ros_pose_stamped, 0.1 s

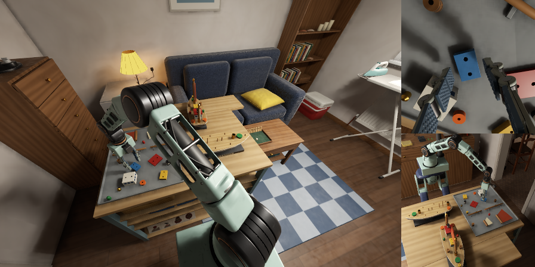R 514 358 877, 1 0 -100, 70 -71 0, 51. Base. Head -16 45. Camera -2 113 1533, 68 -19 -71, -27 -96 0
pose: {position: {x: 0.5144, y: 0.3582, z: 0.8773}, orientation: {x: -0.926, y: -0.378, z: -0.004, w: 0.000}}
gripper: {position: 0.0507}
base: {forward: 0.0000, left: 0.0000, turn_left: 0.000}
head: {pan: -0.277, tilt: 0.785}

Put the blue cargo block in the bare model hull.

pose: {position: {x: 0.5144, y: 0.3582, z: 0.8543}, orientation: {x: -0.926, y: -0.378, z: -0.005, w: 0.000}}
base: {forward: -0.0001, left: 0.0000, turn_left: 0.000}
